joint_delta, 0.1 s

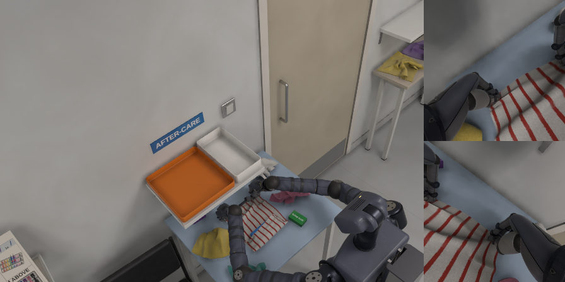R joints 62 12 -60 68 31 -70 50, 695 -32 15, 1 9 -100, 100 0 1, 0, tips 14 52 119, 23 50 124, 3 56 124, -13 50 121, -27 52 110. L joints 62 27 -60 74 41 -65 43, 700 153 16, 2 -9 -100, -100 0 -2, 0, tips 14 -51 123, 23 -55 127, 4 -50 126, -12 -47 121, -28 -49 110. Torso joints 590. Base. Camera -274 777 1763, 60 -37 -71, -63 -77 -13

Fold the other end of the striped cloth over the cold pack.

R498512506535495485514500t505519488i497486493m501492496r500500500l500500500 L498515506534495491513500t506468481i496525489m501510494r500500500l500500500
